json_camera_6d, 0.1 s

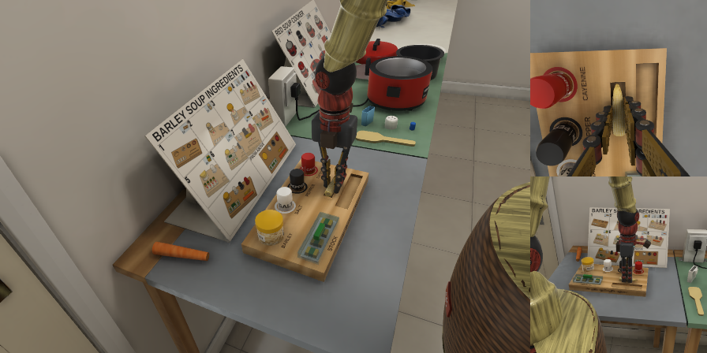R 169 11 875, 10 78 61, 89 21 -41, 16. Camera 618, -9 -78 -62
{"arm": {"position": [0.169, 0.011, 0.875], "rotation": [0.450, -0.587, 0.674, 0.888, 0.209, -0.411], "gripper": 0.016}}

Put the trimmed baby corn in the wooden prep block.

{"arm": {"position": [0.168, 0.011, 0.876], "rotation": [0.450, -0.588, 0.672, 0.888, 0.211, -0.409], "gripper": 0.031}}
